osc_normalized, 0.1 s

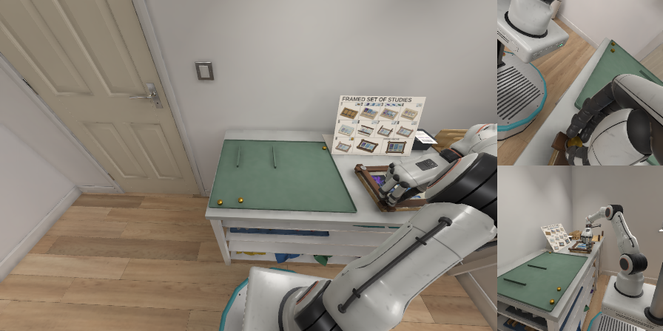R 449 -326 73, -2 0 -100, -18 98 0, 12, tips 21 47 177, 34 78 178, 9 83 178, -14 61 79, -31 60 72. Base. Camera 22 166 609, 70 10 -71, 15 -99 0

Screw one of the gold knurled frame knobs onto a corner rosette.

[0.000, 0.000, 0.006, 0.000, 0.000, 0.000, 0.99, 0.000, 0.000, 0.000, 0.000, 0.000, 0.000, 0.000, 0.000, 0.000, 0.000, 0.000, 0.000, 0.000, 0.000, 0.000, 0.000, 0.000, 0.000]
